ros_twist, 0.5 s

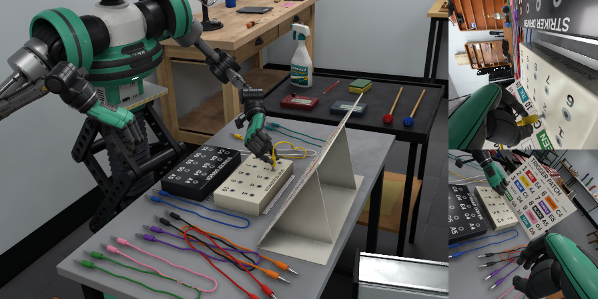R 368 -298 1043, -1 0 -100, 74 67 0, 18, tips 15 30 124, 21 63 125, 4 63 125, -12 64 122, -27 66 109. L 528 90 884, 79 0 -61, -1 100 -1, 2, tips 15 -34 125, 16 -60 126, 7 -43 74, -10 -40 66, -21 -39 59. Base. Camera 1226 -907 1550, -59 67 -46, 77 63 -7

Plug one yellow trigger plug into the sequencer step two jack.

right_twist: {linear: {x: 0.000, y: 0.000, z: 0.000}, angular: {x: 0.00, y: 0.00, z: 0.00}}
right_gripper: {position: 0.018}
right_thumb: {thumb_x: 0.000, thumb_y: 0.000, thumb_z: 0.000}
right_index: {index_x: 0.000, index_y: 0.000, index_z: 0.000}
right_middle: {middle_x: 0.000, middle_y: 0.000, middle_z: 0.000}
right_ring: {ring_x: 0.000, ring_y: 0.000, ring_z: 0.000}
right_little: {little_x: 0.000, little_y: 0.000, little_z: 0.000}
left_twist: {linear: {x: 0.000, y: 0.000, z: 0.000}, angular: {x: 0.00, y: 0.00, z: 0.00}}
left_gripper: {position: 0.000}
left_thumb: {thumb_x: 0.010, thumb_y: -0.071, thumb_z: -0.041}
left_index: {index_x: 0.014, index_y: 0.072, index_z: -0.045}
left_middle: {middle_x: 0.000, middle_y: 0.000, middle_z: -0.008}
left_ring: {ring_x: 0.000, ring_y: 0.000, ring_z: -0.008}
left_little: {little_x: -0.001, little_y: 0.000, little_z: -0.006}
cmd_vel: {linear: {x: 0.000, y: 0.000}, angular: {z: 0.000}}
